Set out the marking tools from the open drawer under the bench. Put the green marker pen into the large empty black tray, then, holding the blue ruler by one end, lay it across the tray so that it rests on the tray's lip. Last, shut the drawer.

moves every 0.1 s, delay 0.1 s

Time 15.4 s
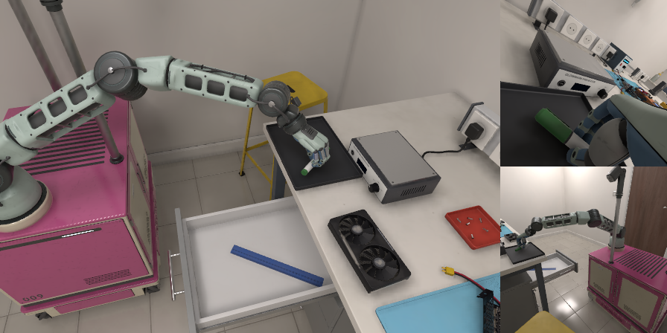C546 R549658414520598498580483443011t512524605i518549605m503549605r489549601l477545592e414612447

R499501501
R499503501
R499503500
R499503500
R499503500
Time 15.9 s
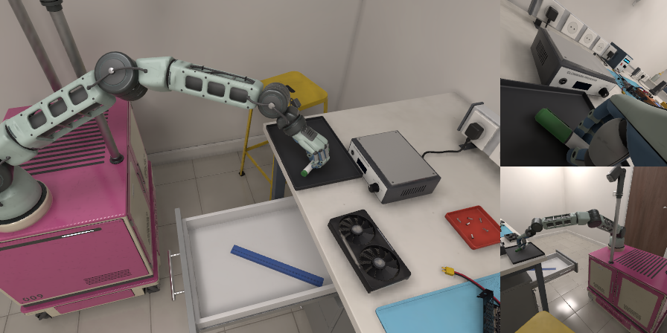C546 R549660414520598498580483443011t512524605i518549605m503549605r489549601l477545592e414613448

R499498500
hold
hold
hold
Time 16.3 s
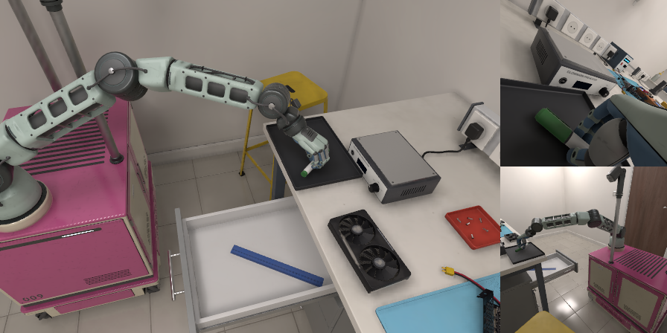C546 R549660414520598498580483443011t512525605i518549606m503549605r489549601l477545592e414613448

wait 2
Rt501513497i500492497m500495498
Rt500504499i500498499m500499499
R499499501t500499500i500501500m500501500r500501500l500501500
Rt500498500i500503500m500503500r500503500l500503500
Rt500497500i500503500m500504500r500504500l500504500
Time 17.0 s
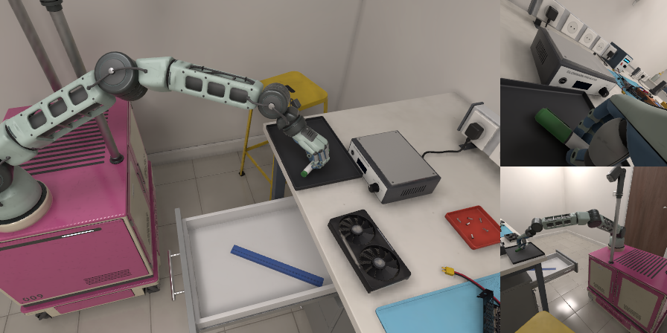C546 R549660414520598498580483443014t512523605i518550606m503550606r489549601l477545592e414612448

Rt500495500i500505500m500505500r500505500l500506500
Rt500492500i500508500m500508500r500508501l500511500
Rt500492500
Rt500492500l500508500
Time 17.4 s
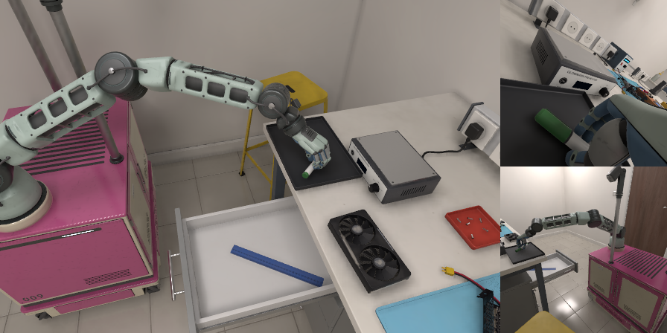C546 R549660414520598498580483443024t512520604i518557606m503557606r489557602l477554592e414612448

Rr500502500l500506500
R499497500t500491500i500504500m500504500r500504500l500507500
R496488499r500504500
R491477498500502500500t500494500i500505500m500505500r500505500l500505500
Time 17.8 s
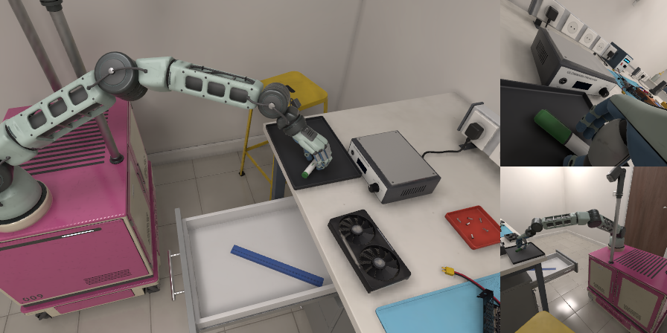C546 R549659414519598498580483443036t512512604i518561606m503561606r489561602l477563592e414611447

R482471494501505499500t500501500i500504500m500504500r500505500l500504500
R472473490501509499500t500502500i500504500m500504500r500505500l500504500
R464481487502514499500
R464491487502516500500
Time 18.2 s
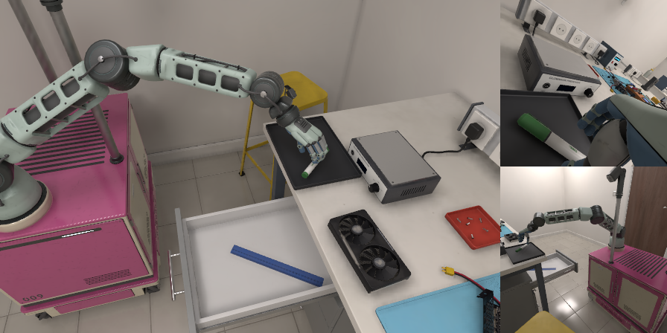C546 R539648410520598498574483435042t513511604i518566606m503566606r489567602l477568592e406602453

R478497492501510500500
R492499497e495492499
R496499499500502500500t500499500i500501500m500501500r500501500l500502500e497490493
R482497493501508500500
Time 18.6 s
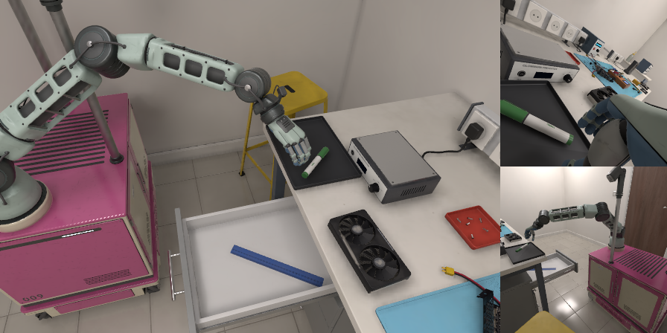C546 R532648407520598497565484426043t513511604i518567606m503567606r489568602l477569592e403597455

R469499488502514499500
R476498491502511499500e488489507
R491498497e495488492
Re498488486
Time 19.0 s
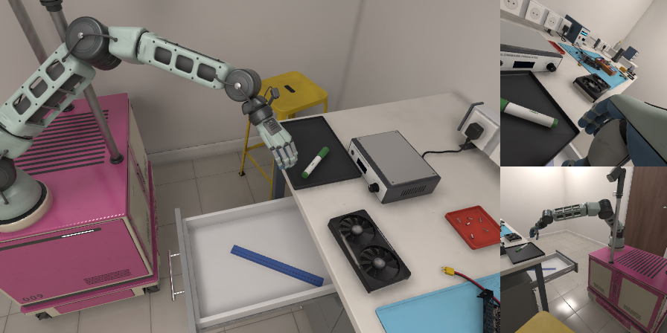C546 R523647404521598497554486417044t512511604i518568606m503568606r489569602l477571592e398593457

R499498501t500499500i500501500m500502500r500501500l500501500e498488486
R487500495501506500500e493487492
R471503488502513499500e487488505
R473503489501512499500t500499500e488490505
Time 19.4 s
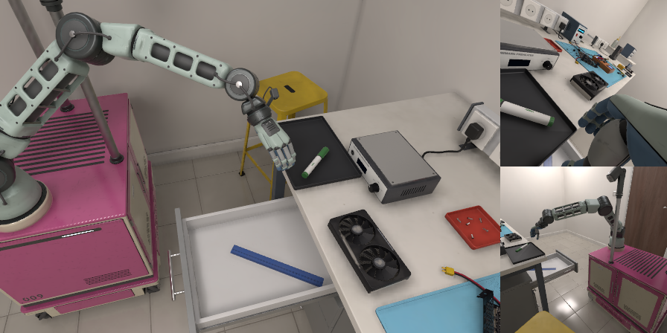C546 R519648402521598497548487413046t512510604i518569606m503569606r489569602l477572592e394587455

R488500495e495490493
Re499490485
R499498500e499490482
R491502496501505500500t500499500i500502500m500501500r500501500l500501500e497489486
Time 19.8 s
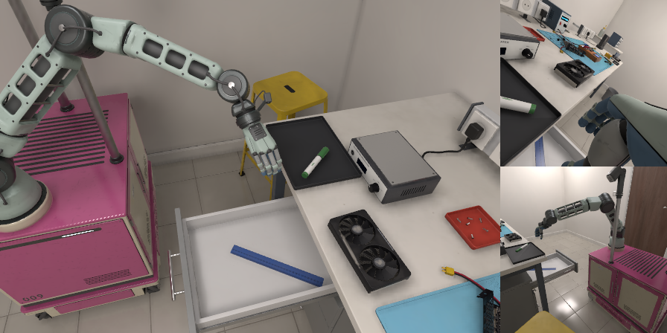C546 R514649400521598495541487410047t512509604i518569606m503570606r489569602l477572592e393583450

R476508488502512499500e493491496
R468517484503517499500t500498500i500502500m500502500r500502500l500502500e493492499
R470524484503519499500e498497498
R476531484503519499500t500497500i500502500m500502500r500503500l500501500
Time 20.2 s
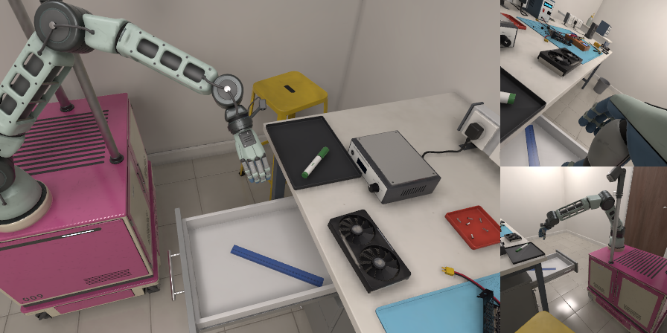C546 R504655395521598495523490403050t512508604i518571606m503571606r489571602l477574592e390580449

R482536486503519500500t500498500
R489539488503519500500t500497500i500503500m500502500r500502500l500501499
R495541491503519499500
R497542493503519499500t500498500i500502500m501502500r500502500l500502499
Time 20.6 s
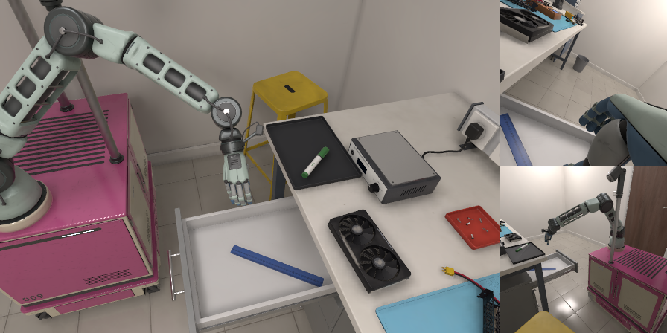C546 R498671389520598493494494400054t512506604i518573606m503573606r489573602l477574592e398589451

R497543494503519499500
R498543494503518499500t500498500i500502500m500502500r500502500l500505499
R498542496503516500500
R498545498502512500500
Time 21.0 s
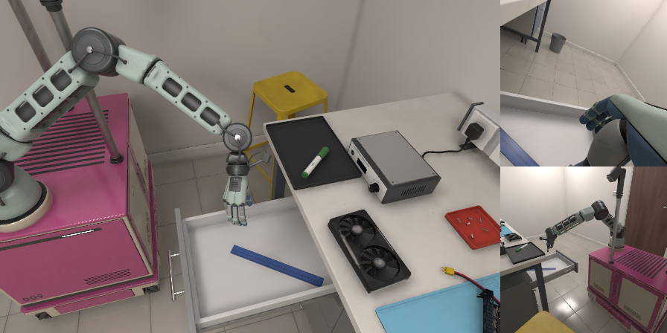C546 R497691386520598492467499406058t512504604i518575606m503575606r489575602l477575592e408602451

R498549499
R498549501
R498543502
R499536502
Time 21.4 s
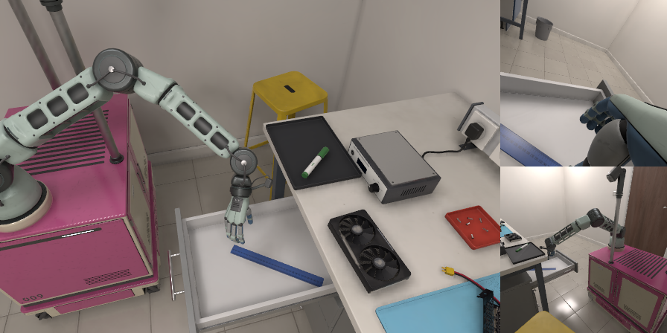C546 R496712386519598492460500408059t512503604i518576606m503575605r489576602l477577591e414615452

R499528502
R499517502
hold
R499500501
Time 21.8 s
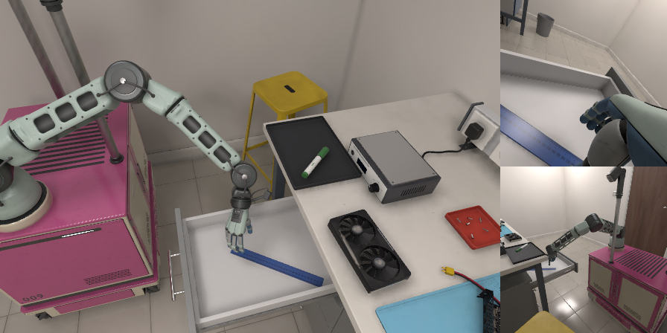C546 R496723387519598492460500408059t512503604i518576606m503575605r489576602l477577591e416620452

hold
R499499500500501500500
hold
hold
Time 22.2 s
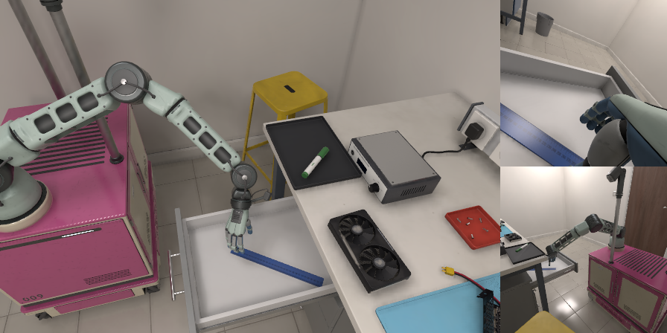C546 R496723387519598492459500409060t512503604i518576606m503575605r489576602l477577591e416621452

Ri499501500
Rt500497500i498504500m500490497r500495499l500499501
Rt500492500i497509500m501470484r501477492l502484502
Rt500488499i496511498m502464468r502460473l505462493
Rt500489499i496509498m502473464r502465460l506456471
Rr501481463l503473460
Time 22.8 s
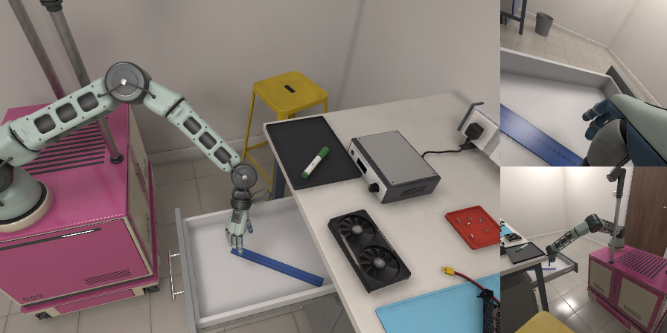C546 R496723387519598492459500409057t512494604i514586605m504542583r490544586l480550590e416621452

Ri499503499r501496478
Rm500499495l499502484
Rm500500496l500500495
R500501500t500509500i500492501r500500499l500500497
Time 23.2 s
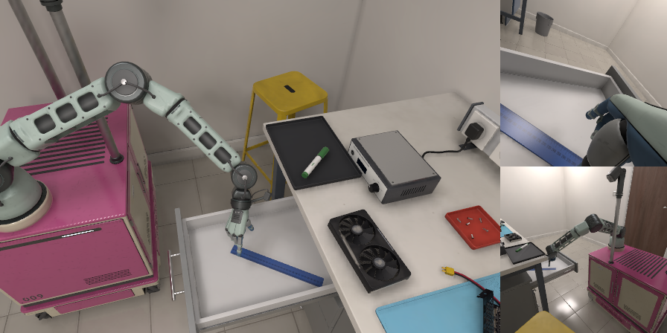C546 R496723387519598492459500409060t512489603i513589604m505536565r492534556l482533552e416621452

R500506499t501514496i500488496
R500510498500499500500t500516490i500489495
R500511498t500513487i500488486
R500511499t500506497i500497499
